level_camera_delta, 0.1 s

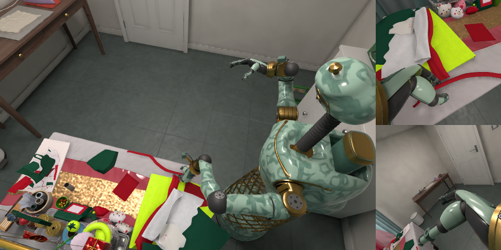R 220 559 640, -91 22 -36, -34 10 93, 81, tips 13 -10 103, 18 89 104, 3 90 105. L -5 951 356, -37 75 55, 22 -50 84, 12, tips 13 -22 104, 13 -58 105, 5 -36 63. Camera 1722, 2 83 55, 100 -3 0

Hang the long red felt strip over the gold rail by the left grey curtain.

R500500500500500500500 L500500500500500500495t500497500i500502500m500500500
